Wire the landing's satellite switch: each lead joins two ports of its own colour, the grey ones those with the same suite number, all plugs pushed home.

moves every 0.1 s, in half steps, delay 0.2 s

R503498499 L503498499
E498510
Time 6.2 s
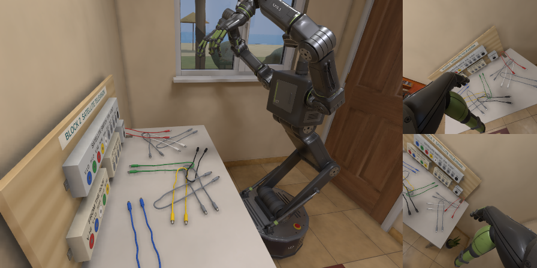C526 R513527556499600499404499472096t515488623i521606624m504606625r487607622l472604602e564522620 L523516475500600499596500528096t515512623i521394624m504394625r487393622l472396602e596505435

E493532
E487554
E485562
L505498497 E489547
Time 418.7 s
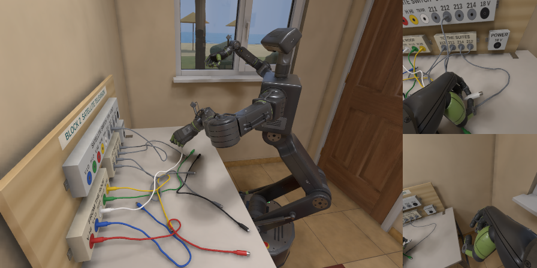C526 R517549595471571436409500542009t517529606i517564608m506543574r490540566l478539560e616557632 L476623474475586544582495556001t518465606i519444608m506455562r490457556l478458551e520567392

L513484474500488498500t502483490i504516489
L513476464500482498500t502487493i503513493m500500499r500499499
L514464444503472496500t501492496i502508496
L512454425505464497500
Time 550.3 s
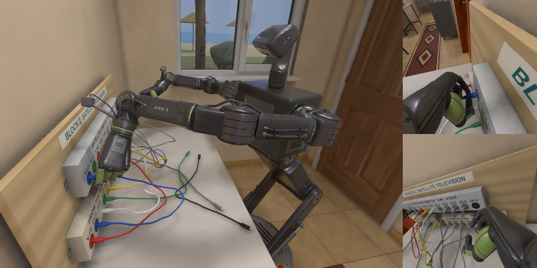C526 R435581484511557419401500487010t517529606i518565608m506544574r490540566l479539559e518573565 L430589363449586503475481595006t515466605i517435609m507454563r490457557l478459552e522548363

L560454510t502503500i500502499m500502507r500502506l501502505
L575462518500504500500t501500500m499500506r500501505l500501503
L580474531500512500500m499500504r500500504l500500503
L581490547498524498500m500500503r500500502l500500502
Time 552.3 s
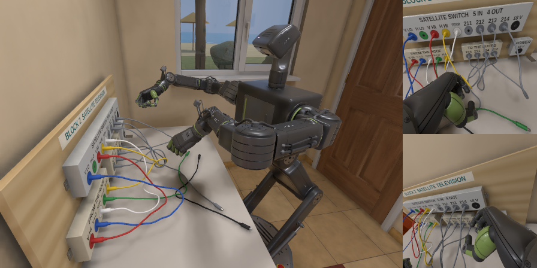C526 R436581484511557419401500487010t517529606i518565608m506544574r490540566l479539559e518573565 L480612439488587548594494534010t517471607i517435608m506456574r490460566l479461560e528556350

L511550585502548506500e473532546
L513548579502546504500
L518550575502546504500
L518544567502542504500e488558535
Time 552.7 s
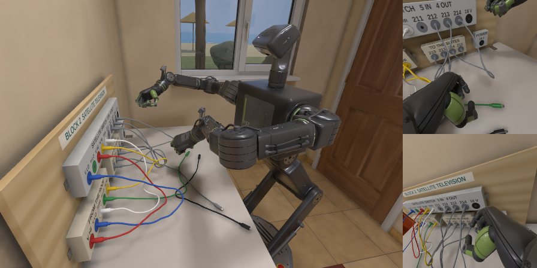C526 R436581484511557419401500487010t517529606i518565608m506544574r490540566l479539559e518573565 L483623459505587549600497496010t517471607i517435608m506456574r490460566l479461560e522563360

L517538555502536504500e494570530
L514528539502526502500e499556524
L509512519500512502500e499530516
L504500504500504502500
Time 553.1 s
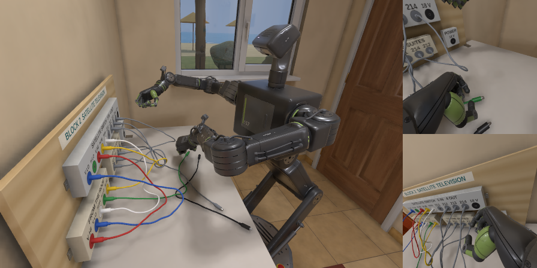C526 R436581484511557419401500487010t517529606i518565608m506544574r490540566l479539559e518573565 L487632471516587547595500469010t517471607i517435608m506456574r490459566l479461560e520575366

hold
hold
L498516500500500500500e504524504
L496532500500502500500e508544504
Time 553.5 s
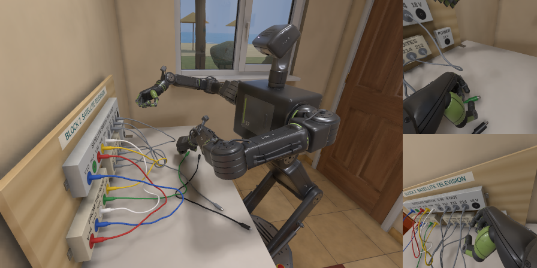C526 R436581484511557419401500487010t517529606i518565608m506544574r490540566l479539559e518573565 L487632472516587547594500467010t517471607i517435608m506456574r490460566l479461560e520576366

L496532500e510546505
L498526498500502500500e510538505
L502524498e508530504
L504524498e508530504
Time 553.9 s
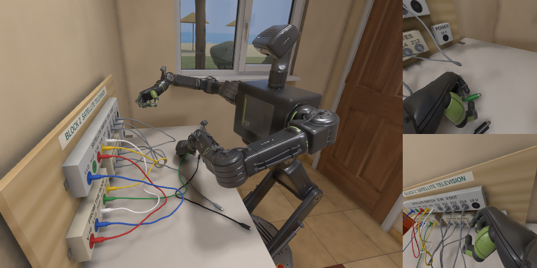C526 R436581484511557419401500487010t517529606i518565608m506544574r490540566l479539559e518573565 L486639472517587547594500465010t517471607i517435608m506456574r490460566l479461560e522585367

L502514500e506520504
hold
hold
Lt500495500i500505500
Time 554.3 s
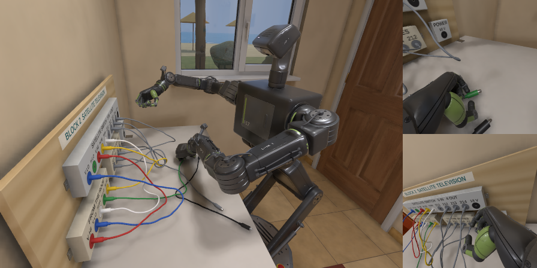C526 R436581484511557419401500487010t517529606i518565608m506544574r490540566l479539559e518573565 L486642472517587547594500465010t517471606i518435607m506456574r490460566l479461560e524589367

hold
hold
Li501505500
hold
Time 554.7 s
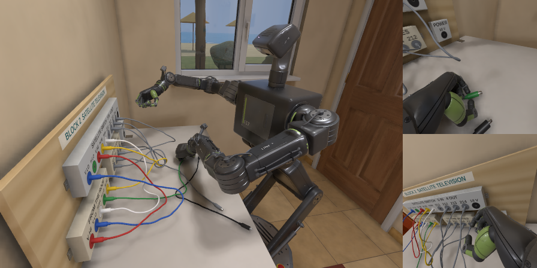C526 R436581484511557419401500487010t517529606i518565608m506544574r490540566l479539559e518573565 L486642472517587547594500465004t518467606i518439607m506456574r490460566l479461560e524589367

Lt500499500i500499500
Lt500499499i500503499
Lt501491495i502510495m500500497r500500497l500500498
Lt501485492i503516491
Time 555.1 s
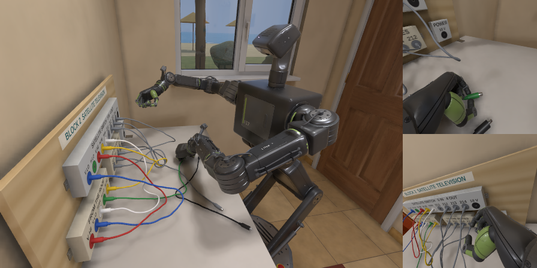C526 R436581484511557419401500487010t517529606i518565608m506544574r490540566l479539559e518573565 L486642472517587547594500465002t518466606i518440607m506456574r490460566l479461560e524589367

Lt502483491i503517490m500500497r500500497l501500497
Lt501485492i502515492m500500497r500500497l501499497
Lt502483491i503516491m500500497r500500497
Li503516490m500500497r500500497l500500498
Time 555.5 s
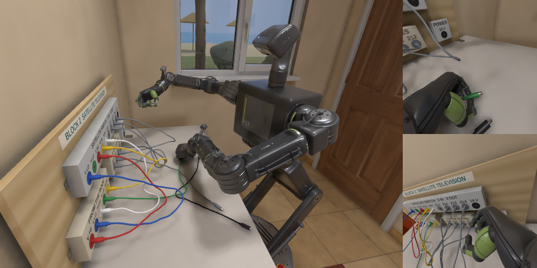C526 R436581484511557419401500487010t517529606i518565608m506544574r490540566l479539559e518573565 L486642472517587547594500465000t518465606i519443607m506456571r490460563l479461557e524589367

Lm500500497r500500497l500500498
Lt501483490m500500497l500500498
L502496498m500500497r500499497l500499498
L502474494500498500500e504508496
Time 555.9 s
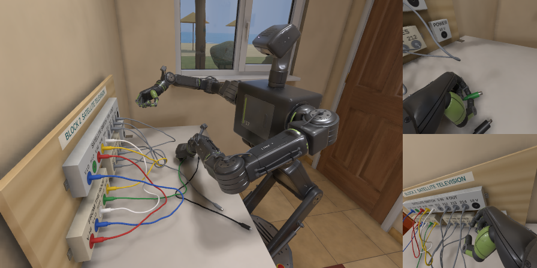C526 R436581484511557419401500487010t517529606i518565608m506544574r490540566l479539559e518573565 L486642472517587547594500465000t518465606i519443607m506456567r491460559l479460554e524589367

L503448486500492500500t501485491i503514491m500500497l500499498e503494486
L508436460500476500500t501489494i502510494r499499498e508486468
L510432434500460500500t501492496i502508496m500499498e517488453
L511434419500452500500l500499499e521490449
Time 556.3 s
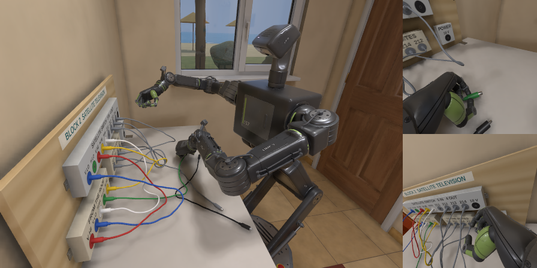C526 R436581484511557419401500487010t517529606i518565608m506544574r490540566l479539559e518573565 L486633468513587548596500474000t518465606i519443607m506456563r490459557l479459552e525588363

L509436416500450500500t501490495i502510495r500498499e517482457
L507438416500450500500t501488493i502511493
L503438416500450500500t501486492i502513492r500499500
L499440414500450500500t501484491i500514491
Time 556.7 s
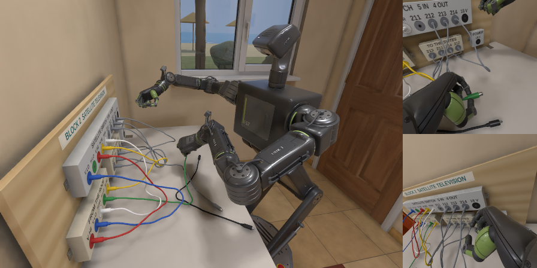C526 R436581484511557419401500487010t517529606i518565608m506544574r490540566l479539559e518573565 L487619450495586550599500511001t518465606i521443608m506455562r490457556l478458551e529585352

L497444414500450500500t503483489i497514491
L491448413498450500500i502515490e505470478
L487450411498450500500e503464484
L485450413500450500500t504483490e505470482
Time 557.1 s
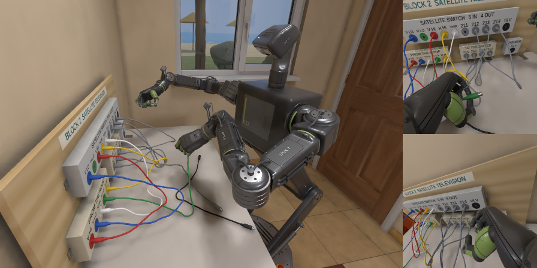C526 R436581484511557419401500487010t517529606i518565608m506544574r490540566l479539559e518573565 L485607431476586544588500547000t517465606i519443607m506455562r490457556l478458551e532580346

L485452413500450500500e505470484
L483452411500450500500e505440482
L479454413500450498500e505412482
L473456416498450498500t502485491i502514491e507400486
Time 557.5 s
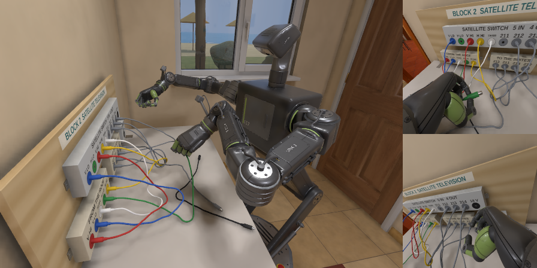C526 R436581484511557419401500487010t517529606i518565608m506544574r490540566l479539559e518573565 L481597411461586533565500576000t518465606i519443607m506455562r490457556l478458551e534571342

L463460420498448500500t502486492i502513492e504404500
L449466423500446500500t502489494i501511494e495432514
L438476430500448500500t502493496i500507496r500500499e486450525
L427484440500450500500t502491495i501508495e473460542
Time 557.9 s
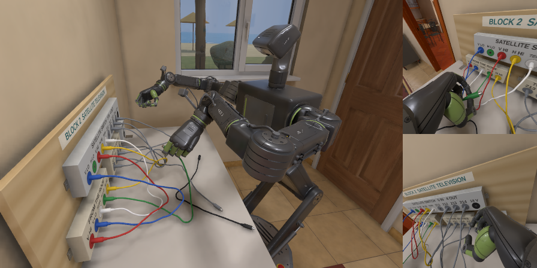C526 R436581484511557419401500487010t517529606i518565608m506544574r490540566l479539559e518573565 L471589392452587515530500596000t518465606i520443607m506455562r490457556l478458551e535553341

L421486445500450502500t501489494i502510494e465478552
L423492453498456502500t501487493i502512493e460496558
L424500461498466500500t501485492i502513492
L432506470500478500500t502484491i503514491
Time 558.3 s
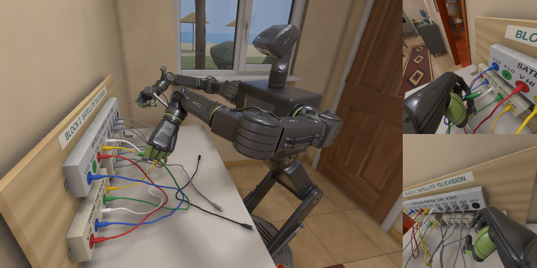C526 R436581484511557419401500487010t517529606i518565608m506544574r490540566l479539559e518573565 L454586380450587497493500600001t518465606i519444607m506455562r490457555l478458551e528547351

L441510476500488500500t502483490i502515490
L449512485
L456512491500500502500
L476508495
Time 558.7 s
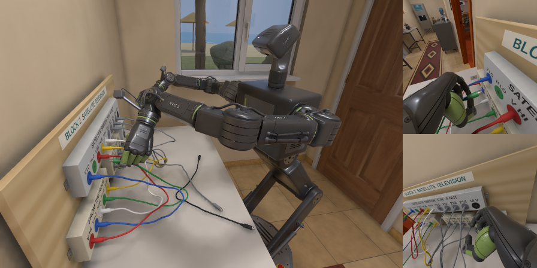C526 R436581484511557419401500487010t517529606i518565608m506544574r490540566l479539559e518573565 L439588374452587491481500598000t518465605i519443607m506455562r490457555l478458551e522550361

hold
Lt502485492i503514492
Lt502490495i502510495
Lt501493497i501507497m500499499
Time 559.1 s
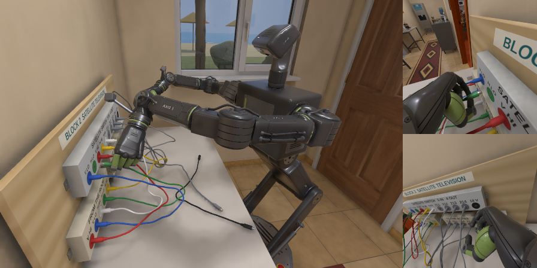C526 R436581484511557419401500487010t517529606i518565608m506544574r490540566l479539559e518573565 L436590373451587491481500598000t518465605i519443607m506455562r490457555l478458551e521551364

L500500502500500498500m500499500
L494504504500500496500
L492506504500500496500
L494506502502498494500
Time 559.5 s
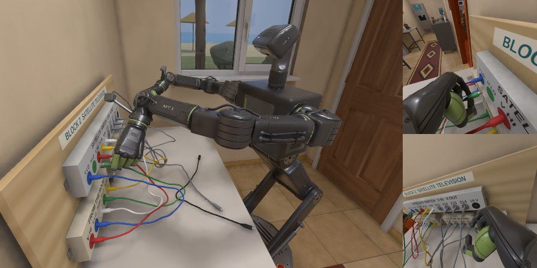C526 R436581484511557419401500487010t517529606i518565608m506544574r490540566l479539559e518573565 L435590374452587491481500598001t518465606i518443608m506454562r490457555l478458551e520552365

L494506504502498494500
L494506504500500494500
L496504502500500496500
L500500500
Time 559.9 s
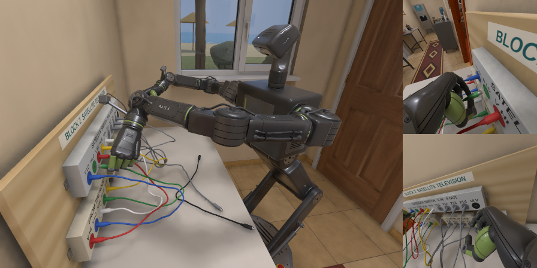C526 R436581484511557419401500487010t517529606i518565608m506544574r490540566l479539559e518573565 L433592375456590491480500598001t518465606i518443608m506454562r490457555l478458551e518553370

hold
hold
L500494496500502500500
L494492494
L492494496
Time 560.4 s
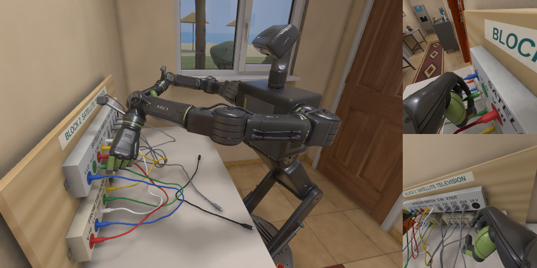C526 R436581484511557419401500487010t517529606i518565608m506544574r490540566l479539559e518573565 L433593375457590491480500598001t518465606i518443608m506454562r490457555l478458551e518553371

L494496498
L496496498
L498494498
L496492498t501491496i502509495m500501500
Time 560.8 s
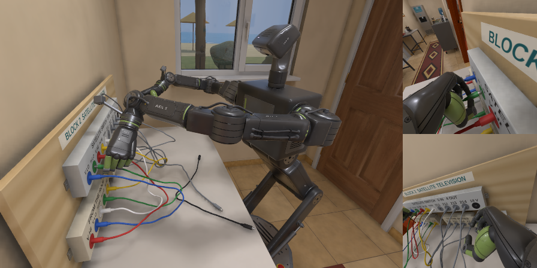C526 R436581484511557419401500487010t517529606i518565608m506544574r490540566l479539559e518573565 L431592374457590492481500598001t518465606i518443608m506454562r490457555l478458551e517553374

L496490498t501489494i502511493
Lt503487493i503512492
Lt503486492i503514491
Lt504484491i504515490
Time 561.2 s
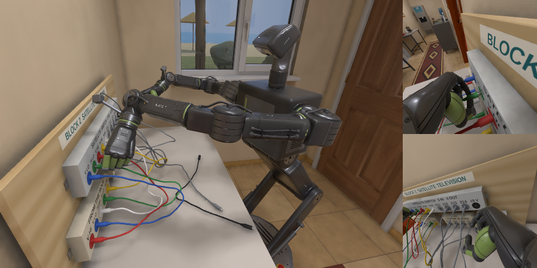C526 R436581484511557419401500487010t517529606i518565608m506544574r490540566l479539559e518573565 L430591374457590492481500598001t517465606i518443607m506455562r490457555l478458551e517552375

Lt504483490i504516489
L498496498500500502500t504480488i504519487m500500501r500500501
L496496498498498508500t506472479i507525478
L494494498497498514500t506471478i507526477
L490494499t506470477i507528476
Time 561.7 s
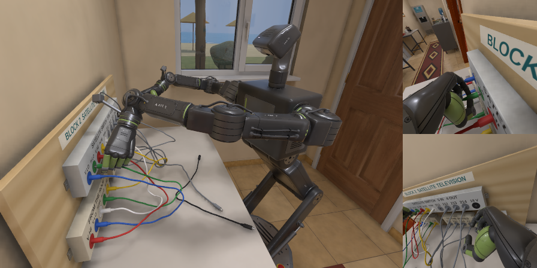C526 R436581484511557419401500487010t517529606i518565608m506544574r490540566l479539559e518573565 L430591374456590491481500598000t517465606i519443607m506455563r490457556l478458551e517553374

L486492499500498506500
L482492499m500500499
L482494499
L484494499
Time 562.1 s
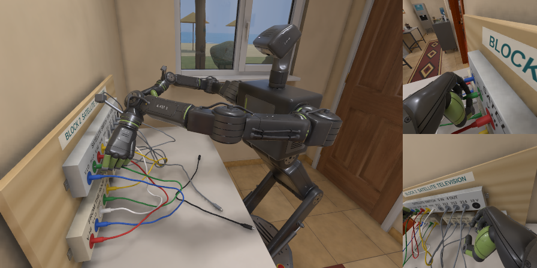C526 R436581484511557419401500487010t517529606i518565608m506544574r490540566l479539559e518573565 L429591374452587490479500598000t515462605i518441608m506455563r490457556l478458551e517553375

L484496499
L484496499
hold
hold
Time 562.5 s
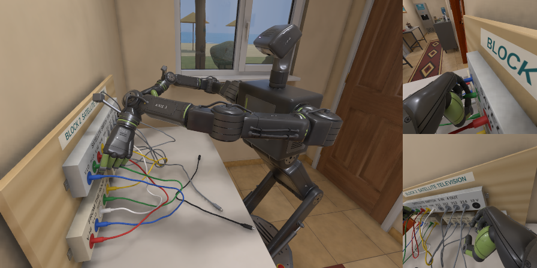C526 R436581484511557419401500487010t517529606i518565608m506544574r490540566l479539559e518573565 L427590374451587489478500598000t512461605i518440608m506455562r490457556l478458551e516554378

hold
L492494500
hold
R502500494 Lt507479485i506525483
R516508473504496500500 L498496500t503492496i502510496
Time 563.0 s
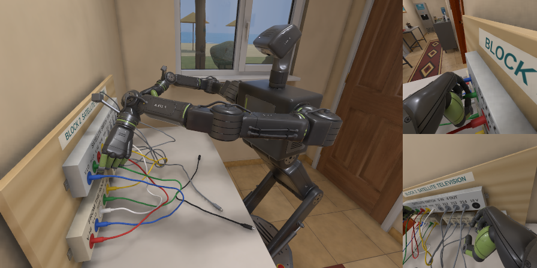C526 R436581484511557419401500487010t517529606i518565608m506544574r490540566l479539559e518573565 L427590374452587489478500598000t513461605i518440608m506455562r490457556l478458551e516554378

R531514450506490500500 L504496498500500500500t500501500i500499500
R546520431508486502500 L504498498t500503500i500497500
R557524419510484503500 L504496500t499505499i499495499
R561524413512484503500 L516478503t502509501i499494499m500501505r500501502l500502504
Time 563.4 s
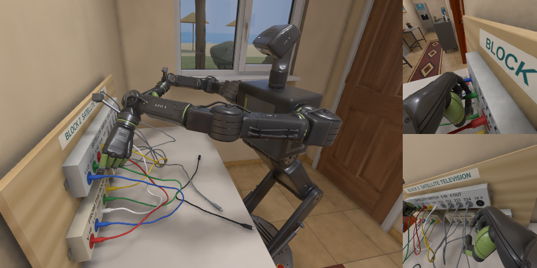C526 R441583476514560421402500482010t517529606i518565608m506544574r490540566l479539559e516571565 L427590374451587489478500598000t513462605i518439609m506455562r490457556l478458551e516553377

R563522410512482503500 L534458504t504508501m500501506r500502506l500501503
R565522410510482503500 L558452507t504504502i500499500m500500506r500501504l501502506
R563524412510484505500 L574458510500502500500t503501501i500502500m500500506r500501503
R561526411510484505500 L586464503500508502500m500500506r500500502l500500503e537474422
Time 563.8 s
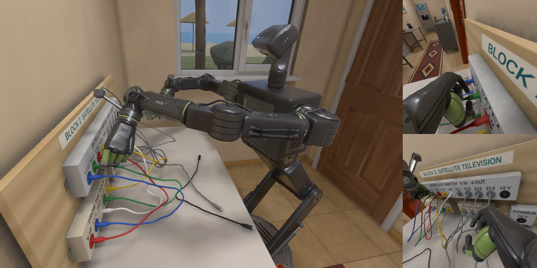C526 R454590457523567429405500469010t517529606i518565608m506544574r490540566l479539559e507565561 L431585375451587489478500598011t515471606i517433608m506456567r490459560l478460554e519549369

R561524411510482505500 L593470491500516506500l500500502e554464407
R559524413510482505500e425458441 L596480472500528508500r500500502l500500502e575464392
R557524417510484505500 L595490458500536508500m500500501r500500502e591482385
R559522417510486507500 L594496443501542510500r500500502e611504380
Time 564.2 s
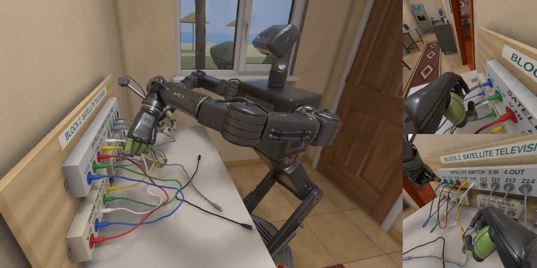C526 R467596438530572438410500457010t517529606i518565608m506544574r490540566l479539559e491557551 L450578375447585493488500599010t517471606i517435608m506456573r490459562l478460558e531542349

R559524413510484507500 L592496431501546512500r500500502
R562526410510484507500 L589498423503546512500l500500501
R561526412510484507500 L583500421503546510500r500501501
R561526412508482506500e448492373 L581502419505548512500r500501501
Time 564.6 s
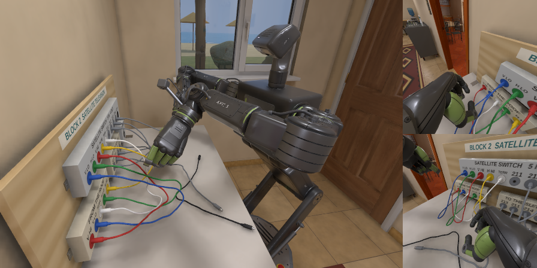C526 R482603417534579449417500445010t517529606i518565608m506544574r490540566l479539559e475552530 L472577360441579515524500597010t517471606i517435608m506456574r490459565l478461559e560546323

R559524411508482506500 L579504417505548512500
R557524419508484506500 L579510419507546510500
R552522427508486506500 L577518424507546510500
R542518440506488506500e494500403 L566526436507542510500
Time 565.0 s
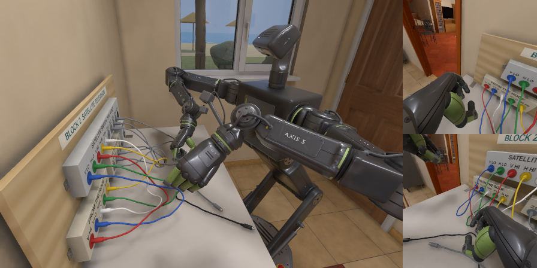C526 R493608400536583458424500435010t517529606i518565608m506544574r490540566l479539559e465551502 L487578345443574536553500585010t517471606i517435608m506456574r490460566l478461560e600558314

R531512454504492504500e498496430 L555530447508536508500
R522510467502494504500e503500444 L549530455506534508500
R513504485e502502472 L542530462506530506500
R504498498500498500500 L536526472504524504500
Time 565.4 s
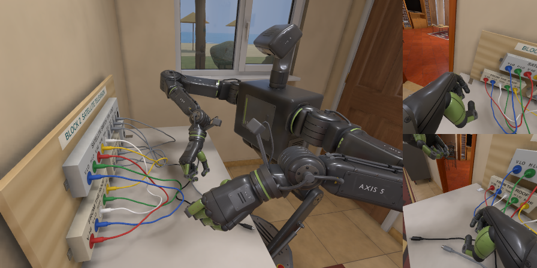C526 R502613387536586465429501429010t517529606i518565608m506544574r490540566l479539559e465551484 L501584331452567557576499565010t517471606i517435608m506456574r490460566l478461560e621562319

L521516489502514504500
L506502500
hold
hold
